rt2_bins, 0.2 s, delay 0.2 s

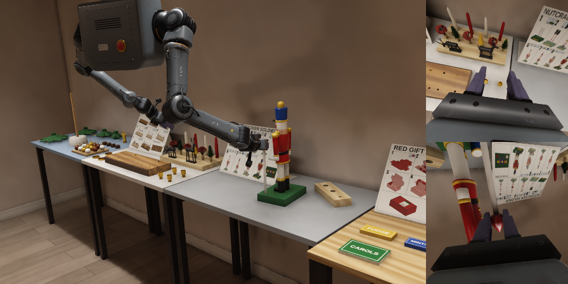R 355 -435 1049, 96 7 -29, -8 100 -1, 27. L 513 203 1079, 71 -20 -68, -27 -96 0, 47. Base. Camera -1368 -1188 1532, 84 49 -23, 49 -87 -7

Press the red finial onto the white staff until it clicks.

0 128 128 127 128 128 128 255 128 128 128 128 128 128 129 128 128 128
